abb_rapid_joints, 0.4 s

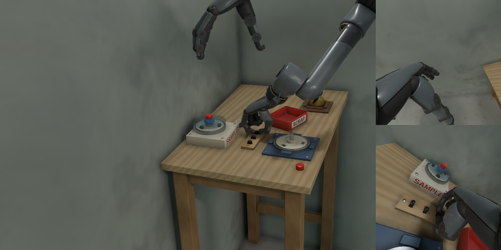R joints 13 43 -56 77 -3 -53 102, 517 -333 8, 0 -1 -100, 79 -61 0, 1, tips 17 34 107, 25 58 109, 6 44 69, -13 40 61. L joints 87 56 -91 111 54 -65 86, 620 62 394, 0 0 -100, -100 0 0, 96, tips 17 13 122, 29 -106 123, 6 -107 125, -18 -107 121. Torso joints 836. Base. Camera 687 915 612, 3 -91 -41, -100 0 -9
T_ROB_R: MoveAbsJ [13.4,43.3,-56.2,77.0,-2.9,-53.3,102.3], vmax, fine, tool0;
T_ROB_R: g_MoveTo 0.8;
T_ROB_R: Set_thumb [16.6,33.6,107.0];
T_ROB_R: Set_index [24.9,58.0,108.8];
T_ROB_R: Set_middle [5.6,43.8,68.6];
T_ROB_R: Set_ring [-13.2,40.4,60.6];
T_ROB_L: MoveAbsJ [87.4,56.3,-90.6,111.2,53.7,-64.7,86.1], vmax, fine, tool0;
T_ROB_L: g_MoveTo 96.0;
T_ROB_L: Set_thumb [16.9,12.6,122.0];
T_ROB_L: Set_index [29.1,-106.0,123.5];
T_ROB_L: Set_middle [5.6,-106.9,124.6];
T_ROB_L: Set_ring [-18.0,-107.0,121.0];
Set_torso [836.1];
Set_base [0.0,0.0,0.0];

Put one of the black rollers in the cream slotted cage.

T_ROB_R: MoveAbsJ [12.7,48.7,-57.5,86.3,-2.8,-57.1,99.0], vmax, fine, tool0;
T_ROB_R: g_MoveTo 0.0;
T_ROB_R: Set_thumb [18.3,41.8,103.7];
T_ROB_R: Set_index [23.9,49.8,104.3];
T_ROB_R: Set_middle [5.6,43.8,65.1];
T_ROB_R: Set_ring [-13.3,41.4,57.1];
T_ROB_L: MoveAbsJ [87.4,56.4,-90.6,111.3,53.7,-64.8,86.1], vmax, fine, tool0;
Set_base [0.1,0.0,0.0];
